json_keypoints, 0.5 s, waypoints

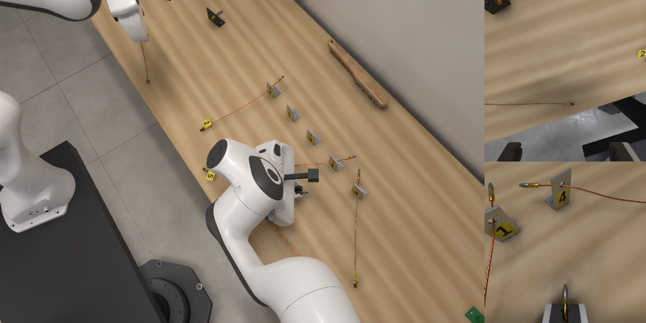R 632 -93 34, 51 -38 -77, -60 -80 0, 5. L 533 468 211, 7 -6 -100, -33 -94 3, 80. Camera 402 -320 954, 16 37 -91, 83 -55 -8
{"right": {"points": [571.4, -47.3, 126.5, 639.5, -83.4, 33.8, 624.7, -103.0, 33.8]}, "left": {"points": [525.4, 474.7, 330.4, 516.9, 420.7, 212.4, 549.6, 515.2, 209.2]}}

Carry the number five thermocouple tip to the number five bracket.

{"right": {"points": [577.8, -32.4, 230.8, 645.7, -67.4, 137.8, 634.5, -84.0, 137.9]}, "left": {"points": [525.5, 474.6, 330.4, 517.1, 420.7, 212.4, 549.7, 515.1, 209.3]}}
